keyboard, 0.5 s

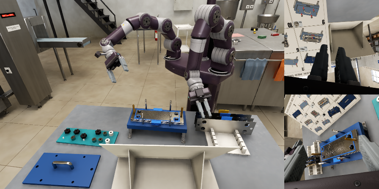R -137 353 789, 37 54 -76, -72 68 13, 93. L 265 464 559, 11 50 -86, 96 -29 -4, 17. Base. Camera 651, -2 52 85, 100 4 0

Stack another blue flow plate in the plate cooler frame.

L> d59 f12 w44 i4 q37 j15
